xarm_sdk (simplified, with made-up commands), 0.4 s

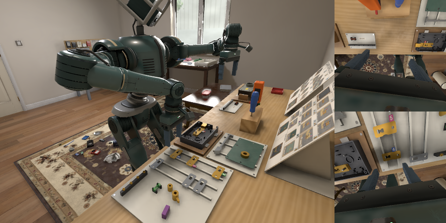R 356 -188 70, -2 0 -100, 0 -100 0, 66. L 401 237 246, -1 0 -100, -22 -98 0, 110. Base. Camera 699 -649 454, -57 71 -42, 79 61 -3
right.set_servo_cartesian([356.1, -187.8, 69.9, -179.9, 1.4, 0.3])
right.set_gripper_position(512)
left.set_servo_cartesian([400.9, 237.0, 245.8, 180.0, 0.5, -12.6])
left.set_gripper_position(850)
base.move(0.0, 0.0, 0.0)

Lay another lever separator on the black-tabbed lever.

right.set_servo_cartesian([350.6, -266.1, 61.5, -180.1, 0.4, 0.3])
left.set_servo_cartesian([400.8, 237.0, 245.6, 180.0, 0.6, -12.6])
base.move(0.0, -0.1, 0.0)
